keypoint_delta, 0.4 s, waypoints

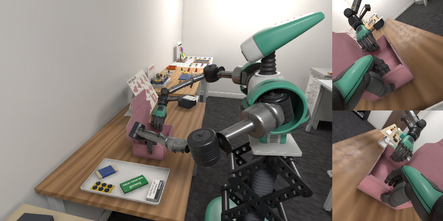R -23 597 1098, -4 99 -15, -23 -15 -96, 31, tips 15 24 125, 21 70 126, 4 70 125, -12 70 121, -27 73 109. L -65 606 891, 6 99 15, -27 16 -95, 31, tips 15 -23 124, 21 -70 125, 4 -70 125, -12 -71 121, -28 -73 109. Base. Camera 1437, 0 40 92, 100 -1 0

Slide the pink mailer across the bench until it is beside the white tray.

R502500508499500491502502506t501507499i500500500m500500499r500500500l500501500 L497500492503499508499501494t500493499i500500500m500500500r500500500l500500500 B500500500
